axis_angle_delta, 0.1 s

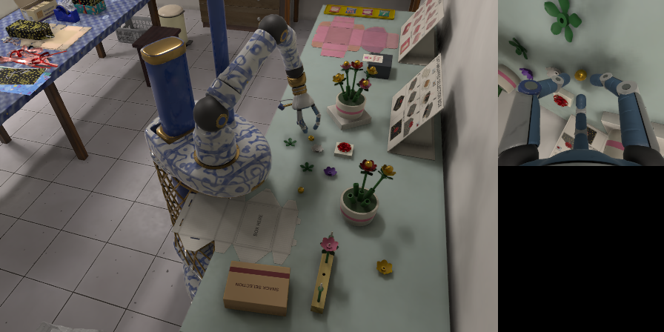R 89 454 51, 49 -13 -87, -20 95 -25, 36, tips 0 -28 147, 21 12 147, -22 13 147. Base. Camera 887 -537 1085, -55 45 -70, 67 74 -5

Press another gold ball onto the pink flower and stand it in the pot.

position: 0.0 0.0 0.0; rotation: 0.78 0.55 -0.31 0.1; gripper: 1.5; thumb: 0.0 0.6 -0.2; index: -0.8 -0.5 -0.3; middle: 0.8 -0.5 -0.4
base: 0.0 0.0 0.0
